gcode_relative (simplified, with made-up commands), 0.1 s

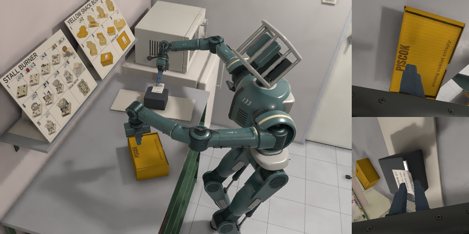R 423 -506 108, 23 63 -74, -24 -70 -67, 15. L 583 8 136, -6 -10 -99, -99 -11 7, 0. Base. Camera 666 1219 1308, -15 -75 -64, -99 16 5

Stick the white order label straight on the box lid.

T1 G91 G1 X0.0 Y0.0 Z0.0 A0.0 B0.0 C0.0 S0.3
